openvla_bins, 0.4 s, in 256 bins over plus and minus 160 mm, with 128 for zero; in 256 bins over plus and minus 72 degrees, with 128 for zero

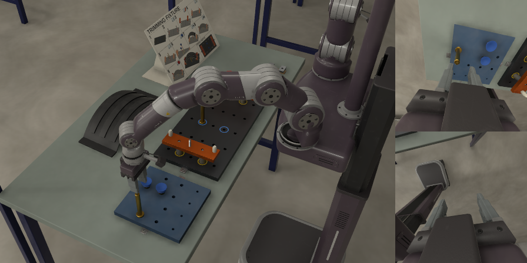R 584 -362 1844, 0 72 70, 46 -62 64, 74. L -191 169 1474, 1 72 70, 45 -63 63, 38. Base. Camera 1320, 0 -72 -69

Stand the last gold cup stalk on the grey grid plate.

128 128 128 128 128 128 200 124 138 128 128 128 128 102 128 128 128
